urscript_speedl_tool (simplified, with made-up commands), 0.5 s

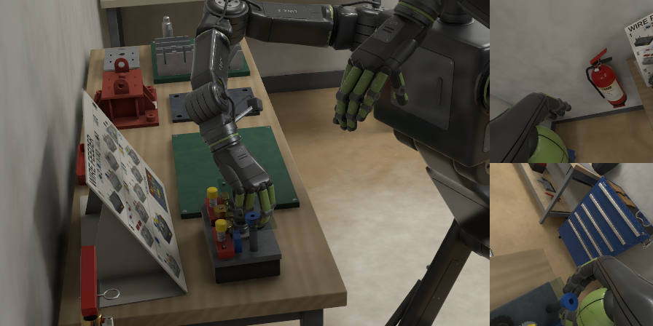R -15 772 1234, -2 100 0, 67 1 -75, 18, tips 15 30 124, 23 62 124, 6 65 126, -10 43 56, -22 42 51. L 170 487 1067, 0 100 0, 85 0 53, 96, tips 15 12 123, 21 -106 124, 4 -106 125, -13 -107 122, -28 -104 102. Base. Camera 1766, -2 47 88, 100 4 0

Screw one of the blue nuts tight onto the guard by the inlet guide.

right: speedl(in_tool([0.000, 0.001, -0.001, 0.00, 0.01, 0.52]), a=5)
right: rq_move(247)
right: set_thumb([0.000, 0.009, -0.004])
right: set_index([0.000, -0.007, -0.001])
right: set_middle([0.001, -0.006, -0.002])
right: set_ring([0.000, 0.000, 0.000])
right: set_little([0.000, 0.000, 0.000])
left: speedl(in_tool([-0.001, -0.001, 0.000, 0.00, 0.00, 0.00]), a=5)
left: rq_move(0)
left: set_thumb([0.000, 0.000, 0.000])
left: set_index([0.000, 0.000, 0.000])
left: set_middle([0.000, 0.000, 0.000])
left: set_ring([0.000, 0.000, 0.000])
left: set_little([0.000, 0.000, 0.000])
set_base([0.000, 0.000, 0.000])
